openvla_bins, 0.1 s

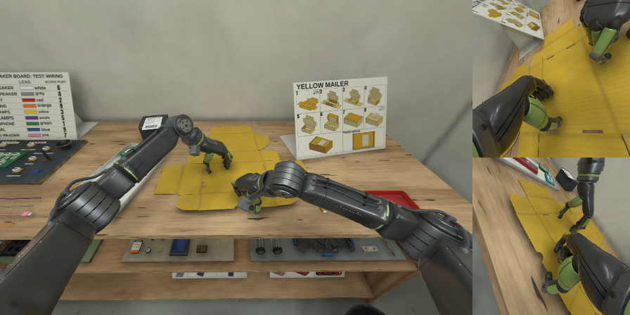R 28 143 577, -4 75 66, -60 -54 59, 29, tips 15 17 107, 16 78 107, 6 44 74, -10 40 66, -21 39 59. L -68 41 692, -1 77 64, -92 24 -30, 52, tips 15 -13 125, 21 -81 125, 4 -80 125, -12 -81 122, -27 -83 109. Base. Head 0 39. Camera 483, 0 -78 -63

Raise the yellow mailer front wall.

128 125 127 128 128 128 36 128 128 128 128 128 128 128 128 128 128 128 128 128 128 128 128 128 128 128 128 128 132 128 128 128 128 128 128 128 128 128 128 128 128 128 128 128 128 128 128 128 128
